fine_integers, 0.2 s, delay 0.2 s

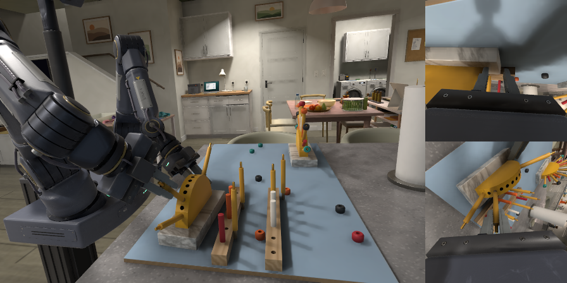R 446 -325 152, 40 60 -69, 31 62 72, 11. L 449 -87 55, 70 -20 -68, 26 97 -2, 30. Base. Camera 648 -762 361, -23 94 -25, 97 22 -7
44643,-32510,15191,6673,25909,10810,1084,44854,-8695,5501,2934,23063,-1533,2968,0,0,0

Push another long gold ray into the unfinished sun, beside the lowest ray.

44834,-30632,13676,6626,26049,10840,0,44735,-8513,4052,3130,23382,-1292,2983,4,12,1
